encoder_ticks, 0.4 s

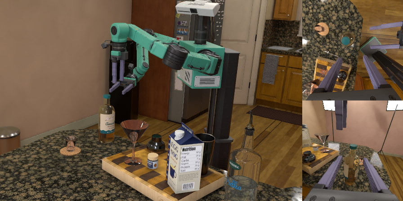R joints 110 47 -130 130 143 30 131, 485 29 229, 58 80 -18, 81 -59 0, 60. L joints 102 34 -80 92 101 -107 -157, 499 124 313, 0 1 -100, -60 -80 -1, 60. Torso joints 898. Camera 759 1746 707, -24 -93 -29, -97 24 5
3300,2578,565,3523,3670,2389,3533,60,3211,2438,1139,3093,3194,834,259,60,898

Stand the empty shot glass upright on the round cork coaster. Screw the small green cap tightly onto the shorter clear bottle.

done
